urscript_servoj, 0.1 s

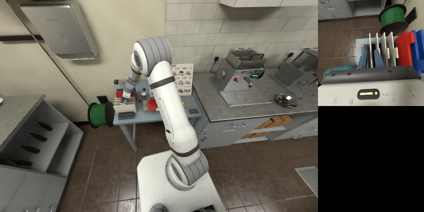R joints -17 35 103 52 38 72, 595 275 1029, 9 54 -84, 99 -12 3, 19. Torso joints 594. Base. Camera -1 132 1620, 62 -15 -77, -23 -97 0
servoj([-0.2941, 0.6173, 1.7974, 0.9146, 0.6600, 1.2564])
rq_move(212)
set_torso([0.594])
set_base([0.000, 0.000, 0.0000])

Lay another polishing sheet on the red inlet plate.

servoj([-0.2871, 0.6377, 1.7893, 0.9538, 0.6841, 1.2297])
